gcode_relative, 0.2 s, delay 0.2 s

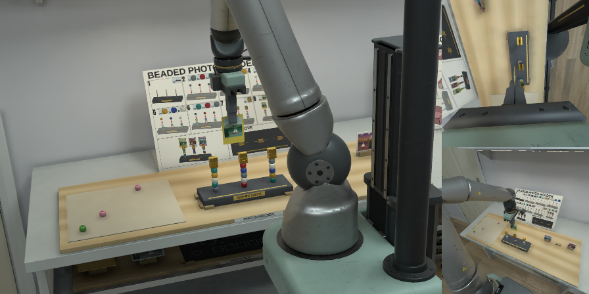R 110 -399 213, 0 -1 -100, -4 100 0, 0. Base. Camera 416 990 682, -18 -92 -36, -97 22 -6

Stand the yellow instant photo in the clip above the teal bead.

G91 G1 X15.6 Y5.5 Z-4.5
